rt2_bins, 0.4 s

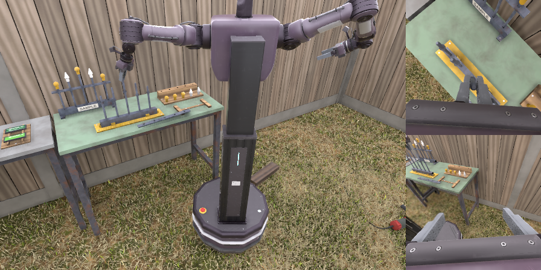R 264 -485 1185, 45 74 -50, 86 -52 0, 110. L 213 658 1065, 12 38 -92, 95 -30 0, 11. Base. Camera -1188 164 1615, 83 1 -56, 1 -100 0

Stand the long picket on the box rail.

0 128 128 128 128 128 128 0 128 128 106 128 128 128 254 128 128 128
